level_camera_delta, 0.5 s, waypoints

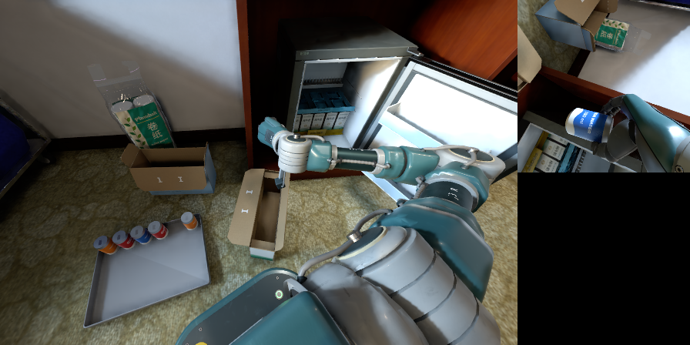R 64 409 489, 41 44 80, -89 2 45, 46, tips 16 16 125, 24 78 126, 7 77 125, -10 43 56, -22 42 51. Base. Head -32 52. Camera 829, 0 79 61, 100 0 0

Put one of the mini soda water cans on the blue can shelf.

R500500500500500500485t501514498i499491499m500495499r500500500l501499500 B502481487 E501500
